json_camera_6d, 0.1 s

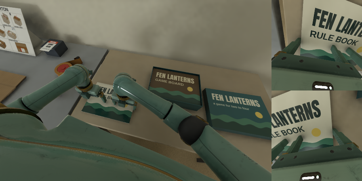R -62 83 596, -6 52 85, 97 25 -8, 102. L -232 48 618, 6 55 83, 97 17 -18, 103. Base. Camera 565, 0 -53 -85
{"right": {"position": [-0.062, 0.083, 0.596], "rotation": [0.254, -0.816, 0.520, 0.965, 0.249, -0.082], "gripper": 0.102}, "left": {"position": [-0.232, 0.048, 0.618], "rotation": [0.244, -0.818, 0.521, 0.968, 0.173, -0.181], "gripper": 0.103}, "base": [0.000, 0.000, 0.000]}

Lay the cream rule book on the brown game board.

{"right": {"position": [-0.069, 0.077, 0.586], "rotation": [0.251, -0.816, 0.521, 0.963, 0.263, -0.054], "gripper": 0.100}, "left": {"position": [-0.225, 0.044, 0.608], "rotation": [0.244, -0.818, 0.521, 0.965, 0.153, -0.211], "gripper": 0.100}, "base": [0.000, 0.000, 0.000]}
